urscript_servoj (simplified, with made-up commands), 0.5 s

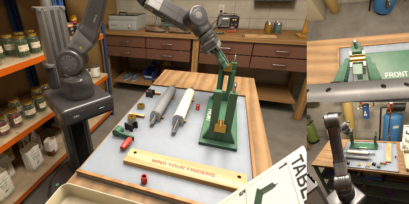R joints -51 38 80 -28 27 -139, 561 452 194, 54 32 -78, 52 -85 1, 34. Torso joints 470. Base. Camera 1025 -314 468, -68 56 -47, 64 77 -1
servoj([-0.8901, 0.6679, 1.4004, -0.4882, 0.4751, -2.4318])
rq_move(177)
set_torso([0.470])
set_base([0.000, 0.000, 0.0000])

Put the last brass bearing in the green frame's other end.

servoj([-0.8726, 0.7586, 1.5000, -0.7383, 0.3079, -2.1734])
rq_move(186)
